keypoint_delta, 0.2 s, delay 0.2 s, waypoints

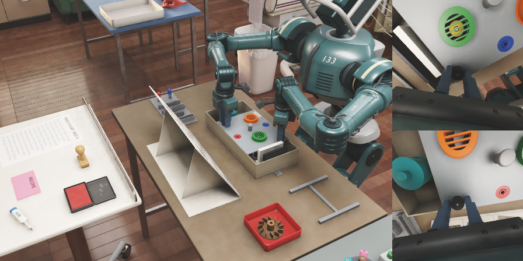R 74 916 1314, 0 100 0, 48 0 -88, 30. L 273 917 1214, 0 100 0, 35 0 94, 24. Base. Camera 1008, -2 59 81, 100 4 0

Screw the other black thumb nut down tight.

R501500500478500460520500540 L500499500499499509503499491 B500500500
